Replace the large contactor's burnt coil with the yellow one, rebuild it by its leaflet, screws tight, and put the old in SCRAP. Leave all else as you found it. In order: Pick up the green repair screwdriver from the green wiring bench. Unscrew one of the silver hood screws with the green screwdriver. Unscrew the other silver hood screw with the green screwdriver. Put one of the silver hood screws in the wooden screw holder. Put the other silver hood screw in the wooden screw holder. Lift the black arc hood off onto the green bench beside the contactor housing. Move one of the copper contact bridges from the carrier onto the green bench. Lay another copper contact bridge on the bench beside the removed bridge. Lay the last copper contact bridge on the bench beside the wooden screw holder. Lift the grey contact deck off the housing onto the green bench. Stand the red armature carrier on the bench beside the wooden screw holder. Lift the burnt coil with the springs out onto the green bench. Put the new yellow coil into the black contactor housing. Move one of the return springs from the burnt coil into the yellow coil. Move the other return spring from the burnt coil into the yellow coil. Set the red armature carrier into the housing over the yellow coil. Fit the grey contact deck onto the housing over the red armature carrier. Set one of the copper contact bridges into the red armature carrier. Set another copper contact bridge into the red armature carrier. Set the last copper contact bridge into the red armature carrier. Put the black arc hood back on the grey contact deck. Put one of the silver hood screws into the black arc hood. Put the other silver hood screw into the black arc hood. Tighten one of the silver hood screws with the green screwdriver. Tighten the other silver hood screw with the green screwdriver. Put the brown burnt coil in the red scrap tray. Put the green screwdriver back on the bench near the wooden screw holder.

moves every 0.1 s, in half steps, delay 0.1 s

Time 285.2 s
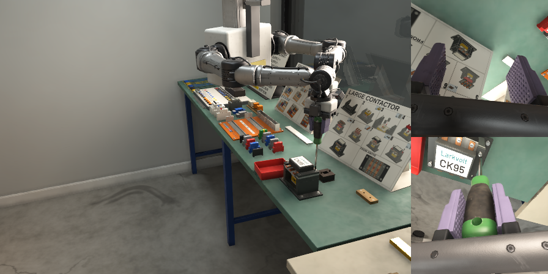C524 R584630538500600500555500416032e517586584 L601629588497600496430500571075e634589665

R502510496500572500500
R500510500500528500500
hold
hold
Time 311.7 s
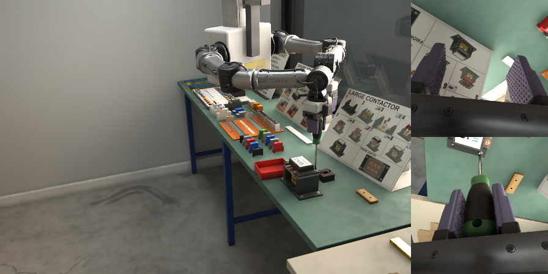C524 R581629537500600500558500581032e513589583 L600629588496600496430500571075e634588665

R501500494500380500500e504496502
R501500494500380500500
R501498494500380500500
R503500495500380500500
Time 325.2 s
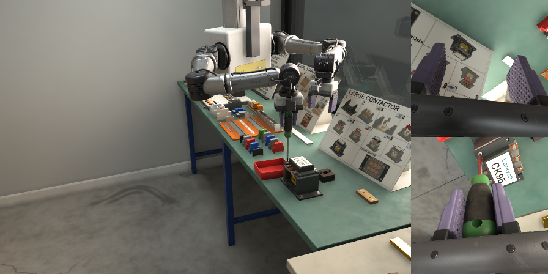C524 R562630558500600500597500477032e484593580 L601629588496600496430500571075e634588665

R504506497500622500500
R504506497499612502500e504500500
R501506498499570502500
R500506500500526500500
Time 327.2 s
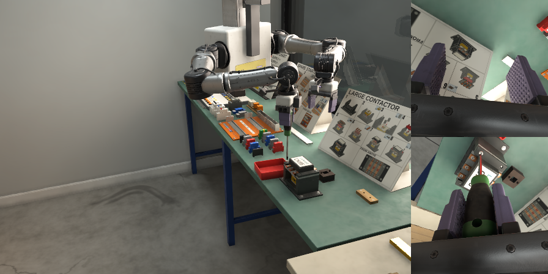C524 R560629557500600500531500595032e482592581 L600629588496600496430500571075e634588665

R501498494500380500500
R503500495500380500500
R505500496500378500500e503492499
R505500496500378500500
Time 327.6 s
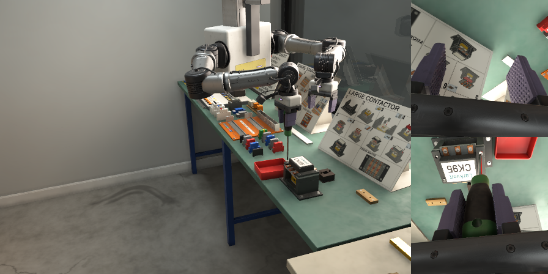C524 R560629556500600500435500576032e483591581 L601630588496600497430500571075e634588665

R505498496500380500500
R505498498500380500500
R506500501500380500500e507496499
R506500501500380500500
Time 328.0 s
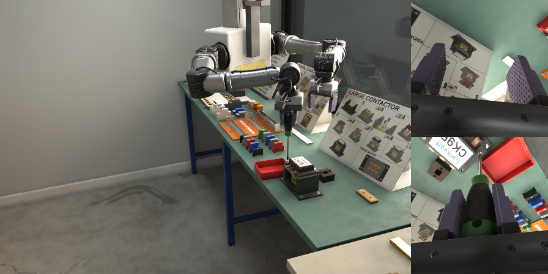C524 R562629556500600500400500498032e484591580 L600629588496600496430500571075e634588665

R506498501500378500500
R504502502500388500500
R503508504500430500500
R500516500500482500500
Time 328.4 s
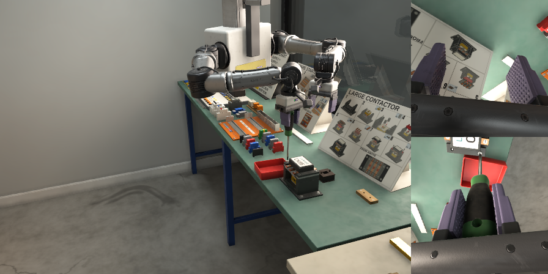C524 R562629556500600500421500439032e485592580 L600629588496600496430500571075e634588665

R498512499500544500500e496496500
R495506497500594500500
R495506497500618500500
R494506499498622499500
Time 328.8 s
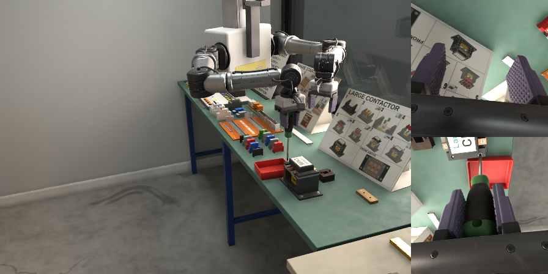C524 R561630555500600500400500500032e484592580 L600629588496600496430500571075e634589665

R493506501498622499500
R493506501500624500500e496502500
R495506502500624500500
R495506504499622502500
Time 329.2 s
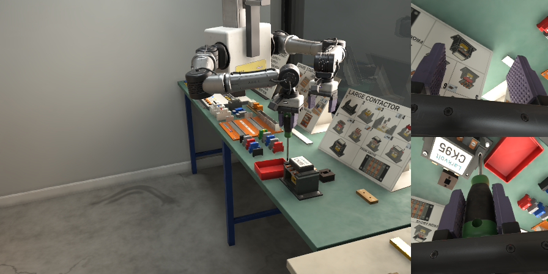C524 R560630556500600501430500571032e483592581 L600629588496600496430500571075e634588665

R497506505497622501500e496502500
R497506505498624499500
R497506505498624499500
R499506506498622499500
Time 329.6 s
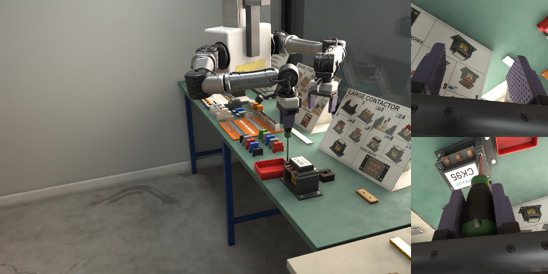C524 R560630557500600500523500597032e482593581 L600629588496600496430500571075e634588665

R502506505499622502500e497500501
R502506505500624500500
R503506504500624500500
R503506504497624501500
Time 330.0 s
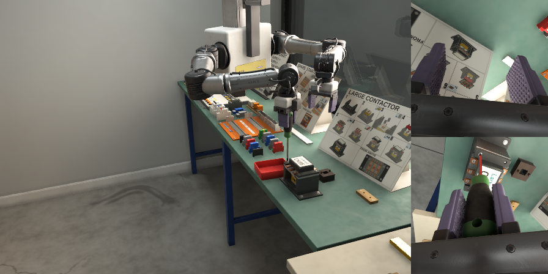C524 R560630558500600501590500543032e482593581 L601629588496600496430500571075e634588665

R505506503499622502500e504502500
R504506500500622500500
R504506500500624500500
R504506500497624501500
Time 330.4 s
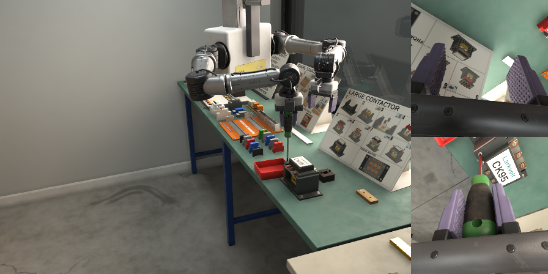C524 R562630558500600500590500456032e484594581 L600629588496600496430500571075e634588665

R505506498499622502500e504500500
R505506496500614500500
R502506496500574500500
hold
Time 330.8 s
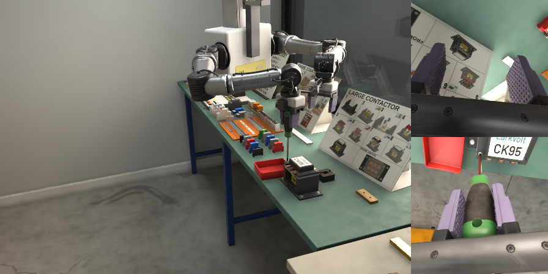C524 R563630558500600500545500411032e485594580 L600629588496600496430500571075e634589665

hold
hold
R499496502
R499488502500494500500
R496488503500452500500
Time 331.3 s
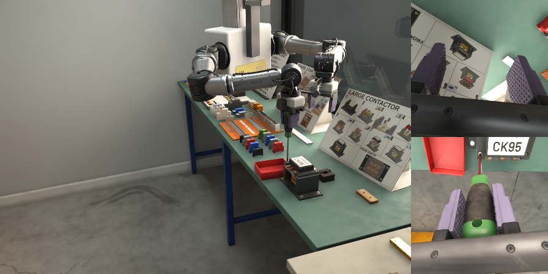C524 R563630558500600500546500411032e485594580 L600629588496600497430500571075e634589665

R496494503500406500500
R495500502500384500500e496496500
R495500502500380500500
R493500501500380500500
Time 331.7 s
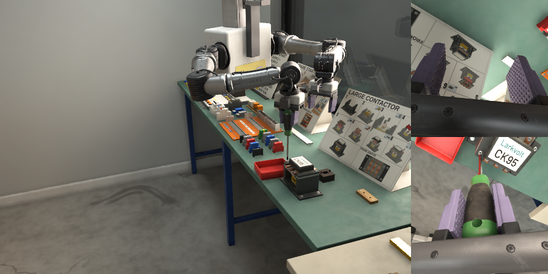C524 R562629558500600500591500459032e484593581 L600629588496600496430500571075e634588665

R494500499500380500500e496496500
R495500497500380500500
R496498495500380500500
R496500495500380500500e498494499
